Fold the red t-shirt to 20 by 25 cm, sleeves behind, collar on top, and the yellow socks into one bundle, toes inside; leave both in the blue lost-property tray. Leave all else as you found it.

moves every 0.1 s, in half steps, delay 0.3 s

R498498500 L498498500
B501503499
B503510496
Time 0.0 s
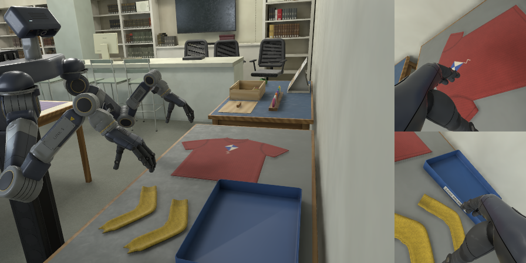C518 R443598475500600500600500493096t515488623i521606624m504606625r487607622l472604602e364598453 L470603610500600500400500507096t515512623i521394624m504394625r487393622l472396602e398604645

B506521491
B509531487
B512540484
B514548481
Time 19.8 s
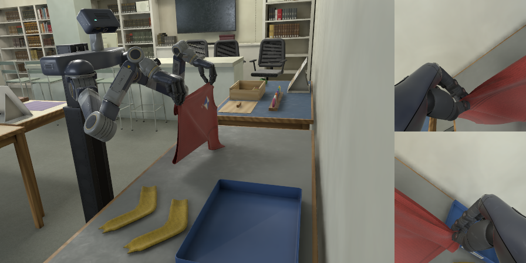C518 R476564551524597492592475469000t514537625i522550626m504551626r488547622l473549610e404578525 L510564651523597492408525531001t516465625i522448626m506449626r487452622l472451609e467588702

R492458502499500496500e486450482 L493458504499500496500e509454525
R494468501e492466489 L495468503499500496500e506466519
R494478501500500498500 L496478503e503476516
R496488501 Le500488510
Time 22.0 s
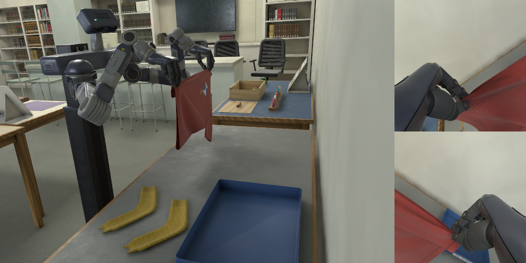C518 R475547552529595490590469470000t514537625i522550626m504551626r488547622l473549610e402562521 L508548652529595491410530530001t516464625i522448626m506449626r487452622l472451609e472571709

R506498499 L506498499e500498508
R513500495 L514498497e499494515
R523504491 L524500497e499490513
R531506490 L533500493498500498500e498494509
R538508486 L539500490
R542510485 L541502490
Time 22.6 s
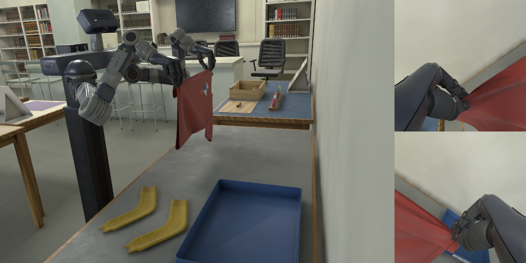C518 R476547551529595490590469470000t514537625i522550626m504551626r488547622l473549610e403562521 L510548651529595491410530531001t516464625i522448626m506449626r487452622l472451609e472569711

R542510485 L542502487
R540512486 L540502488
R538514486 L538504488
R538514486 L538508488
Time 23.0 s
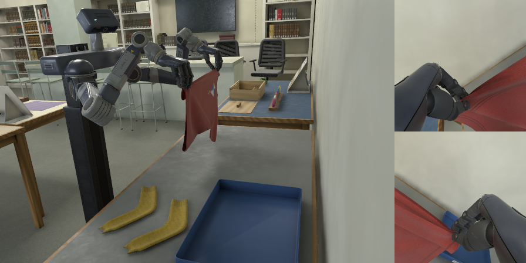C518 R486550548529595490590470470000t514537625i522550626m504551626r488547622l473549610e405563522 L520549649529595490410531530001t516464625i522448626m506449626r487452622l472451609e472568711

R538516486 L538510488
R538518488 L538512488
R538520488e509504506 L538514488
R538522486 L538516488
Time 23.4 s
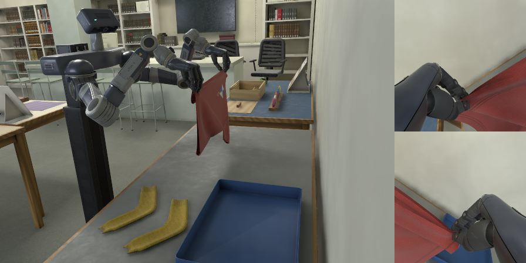C518 R495553545529595490590470469000t514537625i522550626m504551626r488547622l473549610e408564524 L529550645529595490410531530001t516464625i522448626m506449626r487452622l472451609e473568708

R536522486 L536520488
R536522486 L536522488
R536526486 L536524488
R536528488 L536526488
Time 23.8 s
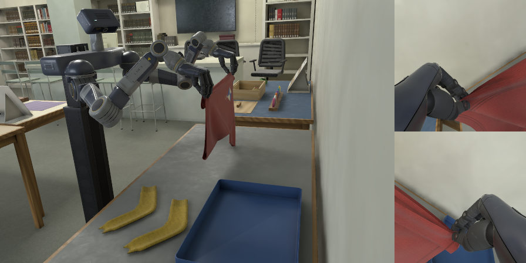C518 R504558542529595490590470470000t514537625i522550626m504551626r488547622l473549610e410565526 L538554642529595490410531530001t516464625i522448626m506449626r487452622l472451609e474569705

R534528489 L534528489
R534528489 L535530491
R534532487 L534532489
R532534487 L534534489
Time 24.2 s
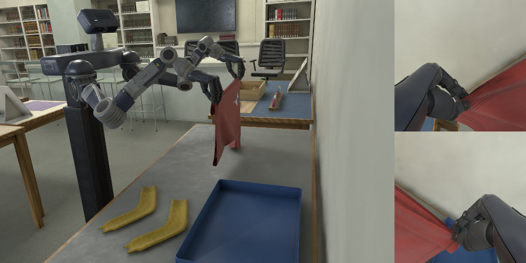C518 R512563539529595490590470470000t514537625i522550626m504551626r488547622l473549610e413568528 L546559640529595490410530530001t516464625i522448626m506449626r487452622l472451609e474570702

R532534489e510506510 L532536489
R532534489 L532538489
R532536489 L532540489
R530538488 L531542492
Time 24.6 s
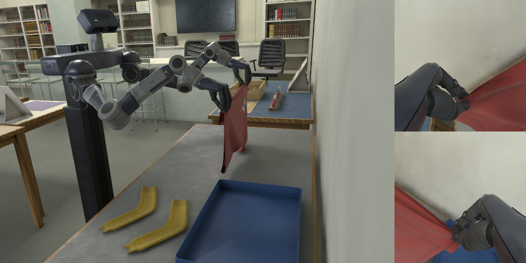C518 R520571537529595490590470470000t514537625i522550626m504551626r488547622l473549610e416570531 L554566637529595490410531530001t516464625i522448626m506449626r487452622l472451609e474572698

R530540488 L531544490
R529542490 L531546490
R529542490 L529548492
R527542490 L527550492
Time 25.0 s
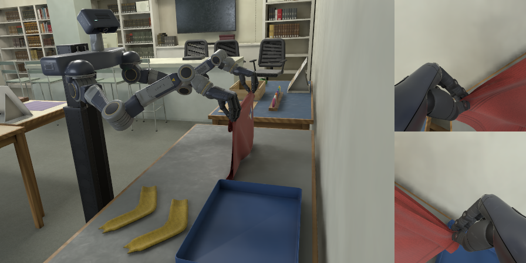C518 R529580534529595490590470470000t514537625i522550626m504551626r488547622l473549610e419571533 L562577634529595490410531530001t516464625i522448626m506449626r487452622l472451609e474575695

R523540491 L525546493
R519536494 L521540492
R513526495 L513530495
R507516496 L508520498
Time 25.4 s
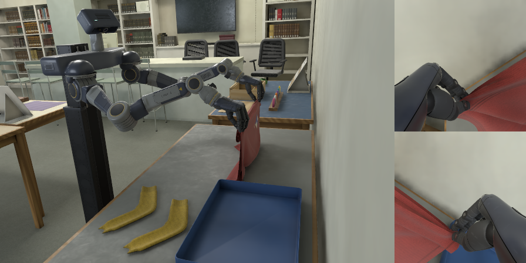C518 R535589532529595490590470470000t514537625i522550626m504551626r488547622l473549610e422574537 L568587632529595490410531530001t516464625i522448626m506449626r487452622l472451609e473577691

R504508497 L502508500
hold
L496498503
hold
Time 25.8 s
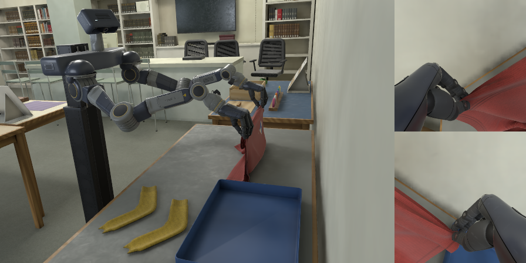C518 R539595530529595490590469470000t514537625i522550626m504551626r488547622l473549610e423575540 L573594631529595490410531530001t516464625i522448626m506449626r487452622l472451609e473578688

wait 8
R496494501 L498494500
R498488500500500498500 L500488500500500498500
R500482500e502486500 L500482500
R500478500497500496500 L500476500499500496500
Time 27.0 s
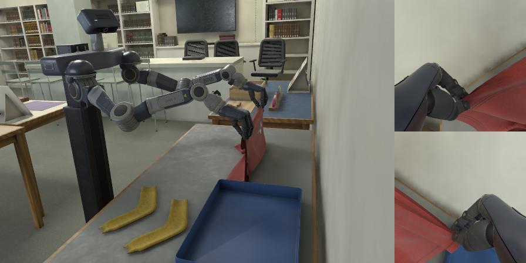C518 R539596530529595490590469470000t514537625i522550626m504551626r488547622l473549610e424575540 L572594631529595490410531530001t516464625i522448626m506449626r487452622l472451609e473578688

R502474498 L502470500
R502472500499500496500 L502468502499500496500
R502470500 L502468500499500496500
R502470498499500496500 L502468500499500496500
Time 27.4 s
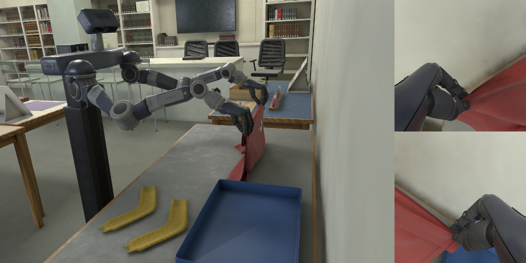C518 R539592530531595489590467470000t514537625i522550626m504551626r488547622l473549610e424573539 L573590630531594489410533530001t516464625i522448626m506449626r487452622l472451609e473577688

R502470500 L502466500499500496500e506476499
R502472500497500496500 L502468500
R500474500 L500470502497500496500
R500476500499500496500 L500474500
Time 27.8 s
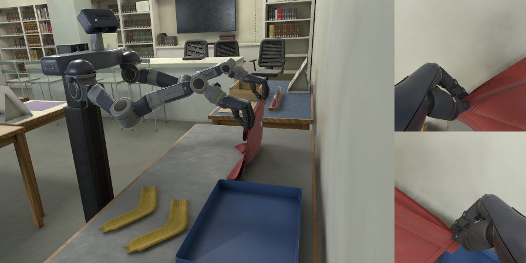C518 R541586529533594489589465470000t514537625i522550626m504551626r488547622l473549610e425571539 L575583630533594489411535530001t516464625i522448626m506449626r487452622l472451609e474574687

R500482500 L500482502500500498500
R500488500 L500486500
L498492500
hold
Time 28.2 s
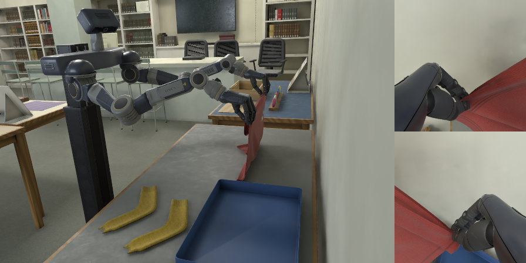C518 R542581529535593488588463470000t514537625i522550626m504552626r488547622l473549610e425568540 L575578630535593488412537530001t516464625i522448626m506449626r487452622l472451609e475570687

hold
L496498503
hold
hold
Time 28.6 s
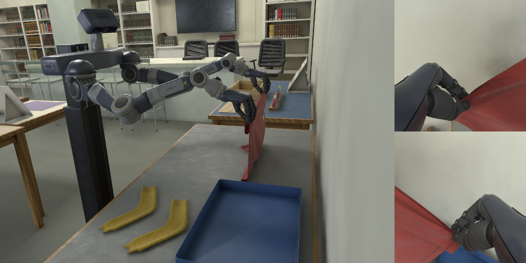C518 R542580529535593488588463470000t514537625i522550626m504552626r488547622l473549610e426568540 L576577630535593488412537530001t516464625i522448626m506449626r487452622l472451609e476569687

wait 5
R494498501
R492498502 L495498503 B502500500
R490498502 L491498504 B503500500
R491498504 L489500504 B504500500
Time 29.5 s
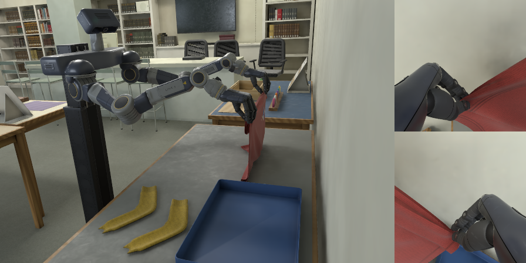C518 R542580529535593488588463470000t514537625i522550626m504552626r488547622l473549610e426568540 L576577630535593488412537530001t516464625i522448626m506449626r487452622l472451609e476569687

R489500504 L487498505 B506500500
R485498505 L485496507 B507500500
R483498506 L483498508 B508500500
R481498506 L481500508 B509500499
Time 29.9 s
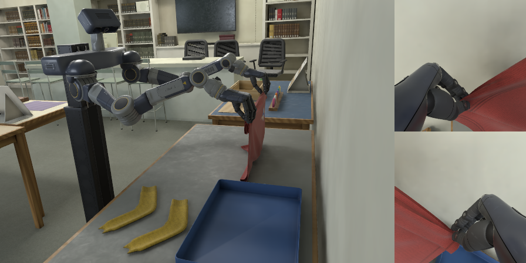C518 R542580529535593488588463470000t514537625i522550626m504552626r488547622l473549610e426568539 L575577630535593488412537530001t516464625i522448626m506449626r487452622l472451609e476570688

R479498508 L479498508 B510500499
R477500509 L477498509 B511500500
R473498510e485506487 L473498510 B513500500
R473498510 L474498512 B514500499
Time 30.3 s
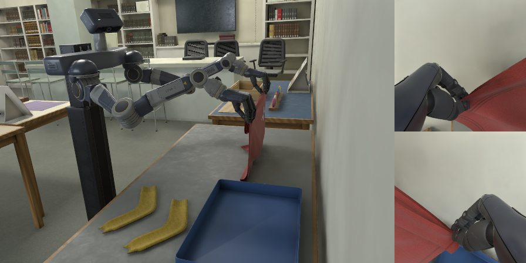C518 R542580529535593488588463470000t514537625i522550626m504552626r488547622l473549610e427570536 L576577630535593488412537530001t516464625i522448626m506449626r487452622l472451609e479573689

R473498510 L474500512 B514500499
R471500510 L470500512 B514500500
R469498510 L468498513 B515500500
R468496513 L468498513 B516500500
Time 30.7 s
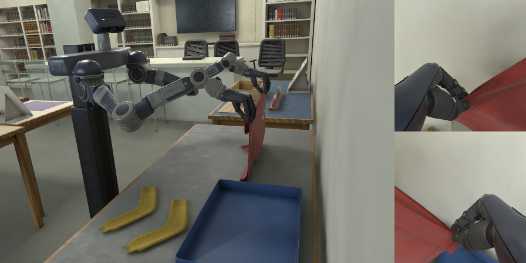C518 R542580529535593488588463470000t514537625i522550626m504552626r488547622l473549610e428573531 L576577629535593488412537530001t516464625i522448626m506449626r487452622l472451609e483576691

R468498511 L470498512 B516500499
R469500510 L470498512500498500500e492510518 B516500499
R468498511 L466498513 B517500499
R466498513500498500500 L466498513 B517500500
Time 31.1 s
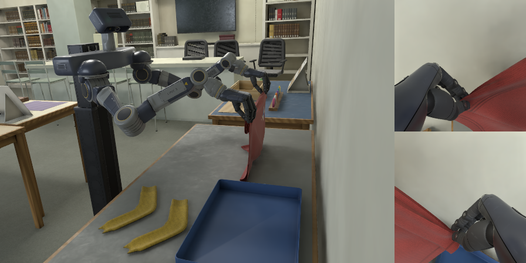C518 R542579529536593488588462470000t514537625i522550626m504552626r488547622l473549610e431576527 L576577630536593488412538530001t516464625i522448626m506449626r487452622l472451609e487580692

R468500513 L468500513 B517500500
R470498512 L468498513 B517500500
R468498511 L466498513 B517500499
R469500510e484506491 L468498513 B516500499
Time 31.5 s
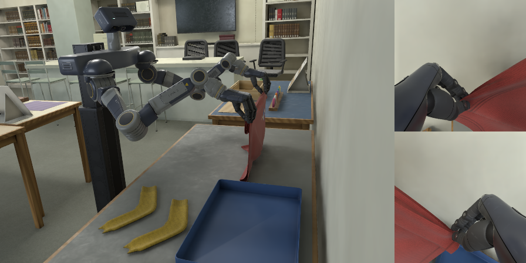C518 R542580529536593488588462470000t514537625i522550626m504552626r488547622l473549610e433579523 L576577630536593488412538529001t516464625i522448626m506449626r487452622l472451609e492583694

R469498510 L470498512 B515500499
R469496510 L470498512 B515500500
R472498512 L472498512 B515500500
R473500510 L474498512 B514499500
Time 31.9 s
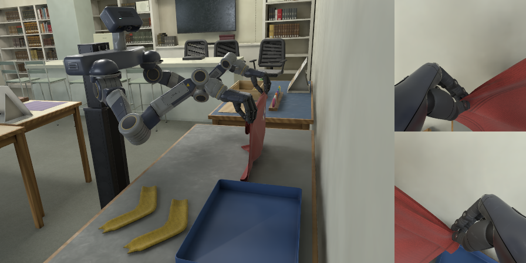C518 R542580529536593488588463470000t514537625i522550626m504552626r488547622l473549610e436581519 L576577629536593488412538529001t516464625i522448626m506449626r487452622l472451609e497587694

R475500509 L475500509e493504514 B513499499
R475498507 L475498509 B512500499
R477498507 L475498509 B511500500
R479498508 L479498508 B510500500
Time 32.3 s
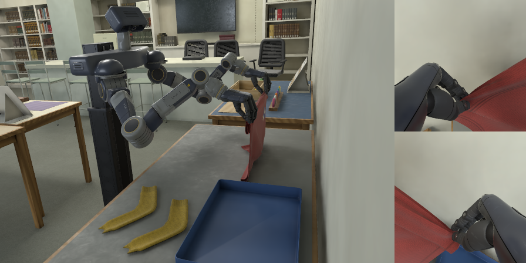C518 R543580529536593488588463470000t514537625i522550626m504552626r488547622l473549610e439583516 L576577629536593488412538529001t516464625i522448626m506449626r487452622l472451609e501589694

R481498508 L481498508 B509500500
R485498505 L483498508 B508500499
R487498505 L487498507 B507500500
R487498505 L489498504 B505500500
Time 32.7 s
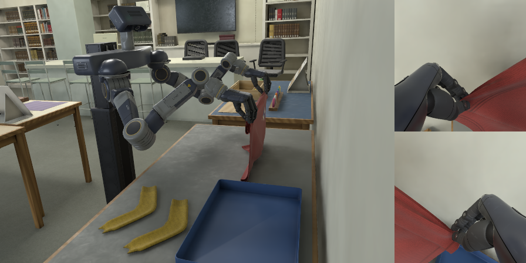C518 R542580529535593488588463470000t514537625i522550626m504552626r488547622l473549610e441585514 L576577629536593488412538530001t516464625i522448626m506449626r487452622l472451609e505590695

R491498504 L491498504 B504500500
R492498502 L491498504 B503500500
R494498501
hold
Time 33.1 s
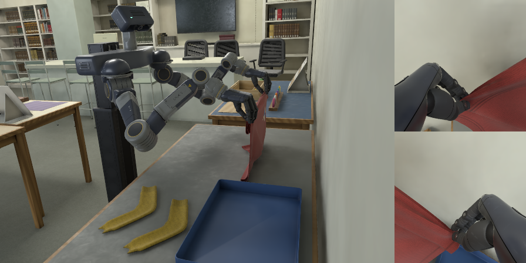C518 R543580529535593488588463470000t514537625i522550626m504552626r488547622l473549610e443585512 L577577629535593488412537530001t516464625i522448626m506449626r487452622l472451609e507591695

hold
hold
hold
R504500499 L504500499
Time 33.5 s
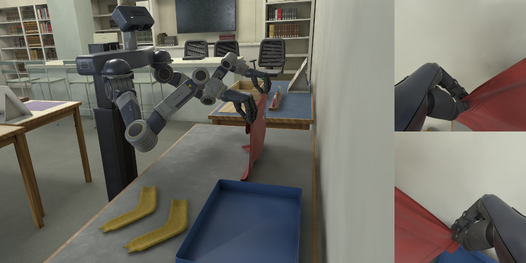C518 R543580529535593488588463470000t514537625i522550626m504552626r488547622l473549610e443586512 L576577629535593488412537530001t516464625i522448626m506449626r487452622l472451609e507592695

R509500496500500502500 L509500496500500502500
R517498494501500504500 L517502494501500504500
R523498493501500504500 L521504494501500504500
R529502490501500504500 L527506490503500505500
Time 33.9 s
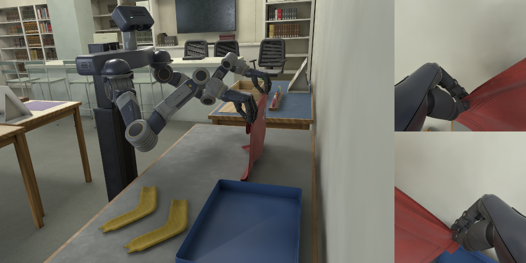C518 R543580529535593488588463470000t514537625i522550626m504552626r488547622l473549610e443586512 L577577629535593488412537530001t516464625i522448626m506449626r487452622l472451609e507592694

R531504490501500506500 L531508490503500505500
R531504490501500506500 L531508490501500504500
R529504490 L531510492500500502500
R527508490 L529512492
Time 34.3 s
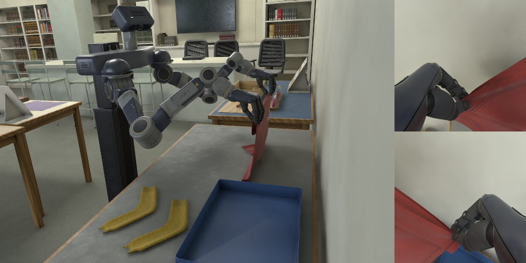C518 R549580527531594489589467470000t514537625i522550626m504552626r488547622l473549610e447583513 L583578627531594489411533530001t516464625i522448626m506449626r487452622l472451609e510589692

R527508490500500500500 L529512492
R527510490 L529514490
R525512491e513492505 L527514490500500500500
R525516491 L527516492
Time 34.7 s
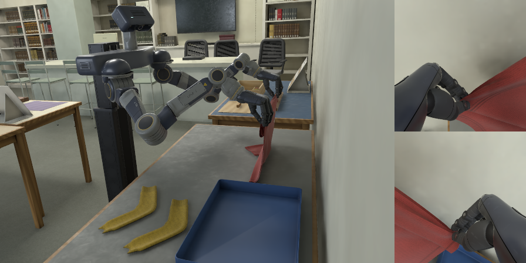C518 R556582524529595490590469470000t514537625i522550626m504551626r488547622l473549610e452581515 L590581625529595490410531531001t516464625i522448626m506449626r487452622l472451609e512587689

R525516491 L527518492
R523520491 L527520492
R523520491 L527520492
R523522493 L525520491e506492489
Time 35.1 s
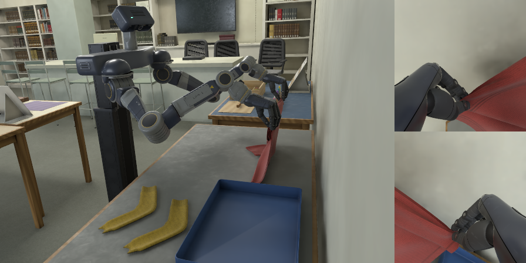C518 R561585523529595490590469470000t514537625i522550626m504551626r488547622l473549610e455579516 L596584623529595490410531531001t516464625i522448626m506449626r487452622l472451609e513586686

R521522492 L523522491
R517522492 L521520494
R515520495 L517518494
R511514496 L513514495
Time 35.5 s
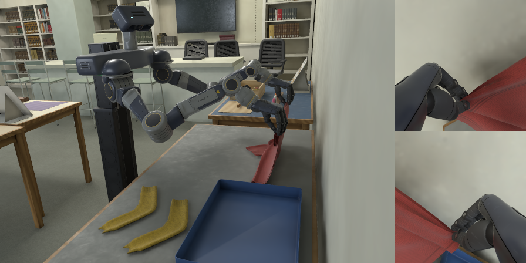C518 R568590520529595490590469470000t514537625i522550626m504551626r488547622l473549610e457580518 L603590620529595490410531531001t516464625i522448626m506449626r487452622l472451609e514585683

R506508499 L508510498
R502504500 L502504502
hold
hold
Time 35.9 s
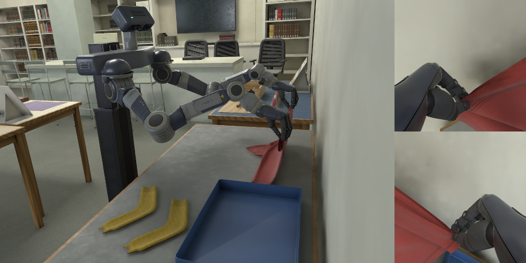C518 R571595519529595490590469470000t514537625i522550626m504551626r488547622l473549610e459580520 L607594619529595490410531531001t516464625i522448626m506449626r487452622l472451609e514585681

hold
hold
hold
hold
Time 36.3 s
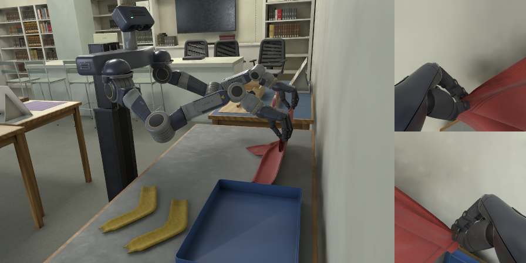C518 R572595519529595490590469470000t514537625i522550626m504551626r488547622l473549610e459581520 L607594619529595490410531531001t516464625i522448626m506449626r487452622l472451609e514585681

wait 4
R496504501 L498504500
R496510501 L498510500
R494518501500500498500 L496518501500500498500
R492524502 L495524503
R489528504499500496500 L493528504499500496500
R487528505e483518497 L493528504
R485528505499500496500 L491528504499500496500
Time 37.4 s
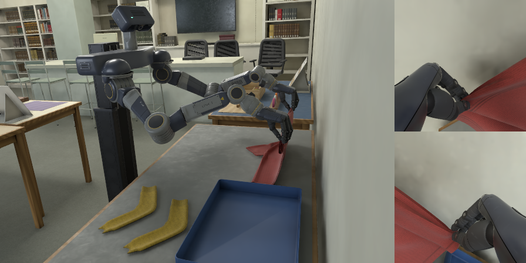C518 R571597519530595490590469470000t514537625i522550626m504551626r488547622l473549610e458582520 L607597619530595490410531531001t516464625i522448626m506449626r487452622l472451609e513586681

R482526504499500494500 L489526504497500495500
R481526506 L485528505497500495500
R479524506497500496500 L483526506499500494500
R477524509497500495500 L481526508499500496500
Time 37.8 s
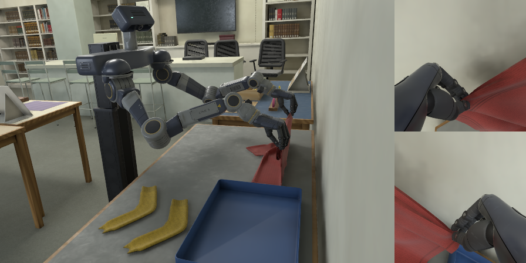C518 R569604520532594489589466470000t514537625i522550626m504552626r488547622l473549610e454587520 L606603619532594489411534530001t516464625i522448626m506449626r487452622l472451609e510591682

R475524509 L479526508499500496500e480522512
R475524509499500496500 L475524509499500496500e479524515
R473522508499500494500 L473522510499500494500e474528512
R469522510499500494500 L471522508497500495500e471530510
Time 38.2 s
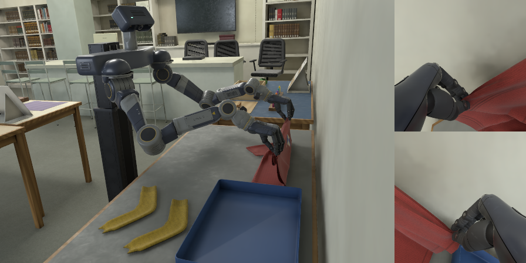C518 R565610521536593488588462471000t514537625i522550626m504552626r488547622l473549610e449594521 L603609620535593488412537530001t516464625i522448626m506449626r487452622l472451609e506598684

R468522511499500496500 L469520510497500496500
R466522511497500496500 L468520511499500496500
R464520512497500496500 L466520511499500496500
R462518512499500496500 L462518514499500496500
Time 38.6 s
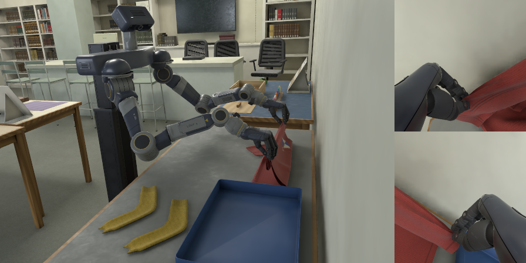C518 R560615523539591487586459471000t514537625i522550626m504552626r488547622l473549610e442601522 L598615622539591487414541529001t516464625i522448626m506449626r487452622l472451609e500604687

R460516514499500496500 L460516514499500494500
R458514515497500496500e461526516 L458514515
R458514515497500496500e459526519 L458514515499500496500
R460510514499500496500e462526522 L460510512497500496500
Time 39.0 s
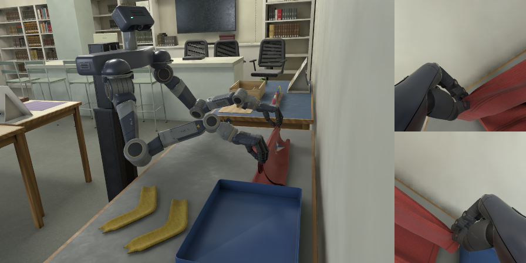C518 R552620526542590486585456471000t514538625i522550626m504552626r488547622l473549610e434608526 L590619624542590486415544529001t516464625i522448626m506449626r487452622l472451609e492611689

R464508514499500496500e466524521 L464508512497500496500
R471506508e473516518 L471504510
R481504506500500498500 L479502508500500498500
R491500504
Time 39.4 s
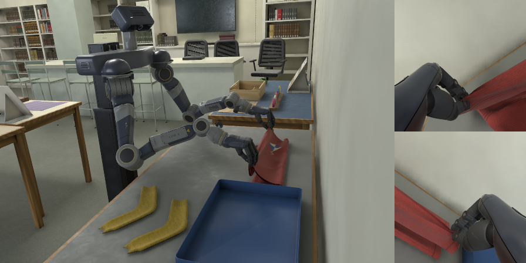C518 R544623529545588485584453472000t514538625i522550626m504552626r488547622l473549610e425614530 L582622627545588485416547528001t516464625i522448626m506449626r487452622l472451609e481618690

L496500501
hold
hold
hold
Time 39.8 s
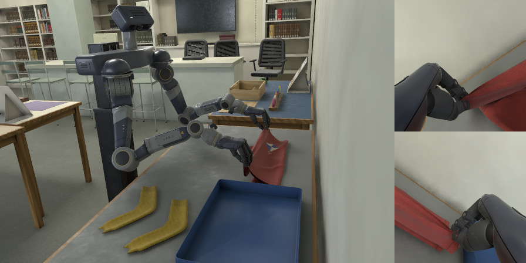C518 R540623530546587484583451472000t514538625i522550626m504552626r488547622l473549610e420617534 L577623629546587484417549528001t516464625i522448626m506449626r487452622l472451609e475620690

R496498501
hold
hold
R496502501 L496502503
R492504502 L491504504
